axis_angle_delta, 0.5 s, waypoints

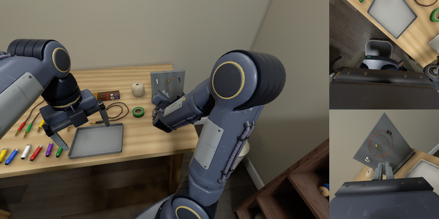R 443 -439 117, 71 -66 -24, -62 -43 -65, 8. L 371 -68 219, 0 0 -100, 0 -100 0, 110. Camera 32 -57 569, 52 -48 -70, -68 -73 0

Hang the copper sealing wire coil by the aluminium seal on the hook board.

right position: 2.0 -1.4 -0.9; rotation: -0.29 0.96 0.00 0.1; gripper: 0.0
left position: 0.0 0.0 0.0; rotation: -0.77 -0.62 0.13 0.1
